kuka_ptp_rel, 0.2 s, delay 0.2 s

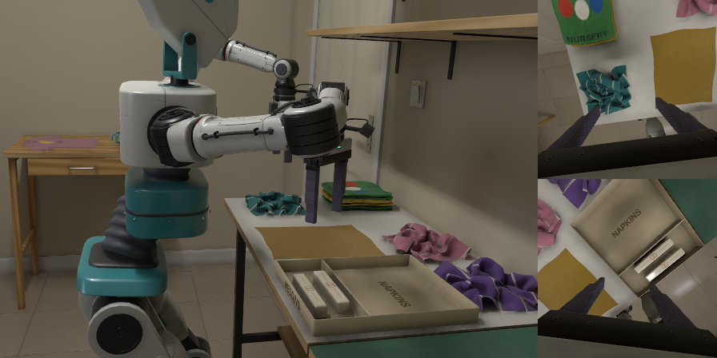R joints 106 52 -92 119 -76 95 -62, 381 -203 161, 1 0 -100, -76 -65 -1, 103. L joints -29 133 36 111 124 -77 40, 406 282 198, 0 0 -100, 0 -100 0, 128. Torso joints 307. Base. Camera -30 -1318 513, 23 94 -23, 97 -23 5

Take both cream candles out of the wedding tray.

R: PTP_REL {A1 -0.33, A2 4.69, A3 -0.45, A4 2.12, A5 -0.95, A6 0.05, A7 5.00}
R: GRIP(96.0)
L: PTP_REL {A1 -0.07, A2 -0.01, A3 -0.02, A4 -0.08, A5 -0.01, A6 0.01, A7 -0.08}
